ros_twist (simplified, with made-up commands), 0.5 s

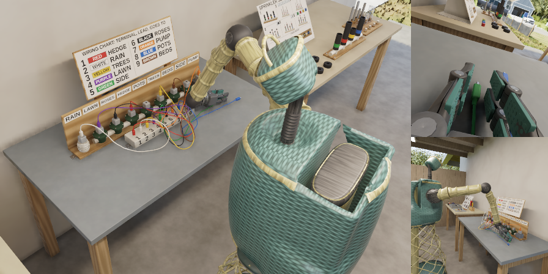R 698 -692 31, -17 -94 -31, -98 18 0, 28. Base. Camera -266 944 1355, 41 -64 -65, -82 -58 5

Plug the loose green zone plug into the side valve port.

twist: {linear: {x: 0.000, y: 0.000, z: 0.000}, angular: {x: 0.00, y: 0.00, z: 0.00}}
gripper: {position: 0.000}
cmd_vel: {linear: {x: 0.000, y: 0.000}, angular: {z: 0.000}}
